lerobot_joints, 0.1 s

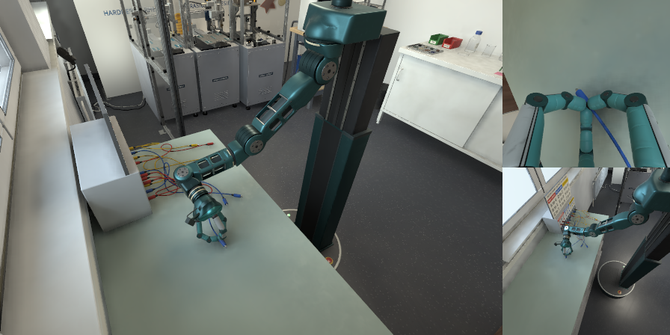R joints 1 43 38 74 -100 78, 558 177 23, -11 58 -81, 16 -79 -59, 5, tips 0 -10 135, 10 6 136, -10 6 136. Torso joints 689. Base. Camera 753 685 792, -40 -65 -64, -86 50 2
{"j1.pos": 1.5, "j2.pos": 43.5, "j3.pos": 38.1, "j4.pos": 74.4, "j5.pos": -99.7, "j6.pos": 78.4, "grip.pos": 4, "thumb_x.pos": 0.0, "thumb_y.pos": -9.7, "thumb_z.pos": 134.6, "index_x.pos": 10.0, "index_y.pos": 5.8, "index_z.pos": 136.1, "middle_x.pos": -10.0, "middle_y.pos": 5.8, "middle_z.pos": 136.1, "t1.pos": 689.3, "forward.pos": 0.0, "left.pos": 0.0, "turn_left.pos": 0.0}

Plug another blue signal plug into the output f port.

{"j1.pos": 1.6, "j2.pos": 42.8, "j3.pos": 40.8, "j4.pos": 74.7, "j5.pos": -100.4, "j6.pos": 80.3, "grip.pos": 0, "thumb_x.pos": 0.0, "thumb_y.pos": -7.0, "thumb_z.pos": 133.2, "index_x.pos": 2.0, "index_y.pos": 0.8, "index_z.pos": 130.1, "middle_x.pos": -2.0, "middle_y.pos": 1.8, "middle_z.pos": 130.1, "t1.pos": 689.3, "forward.pos": 0.0, "left.pos": 0.0, "turn_left.pos": 0.0}
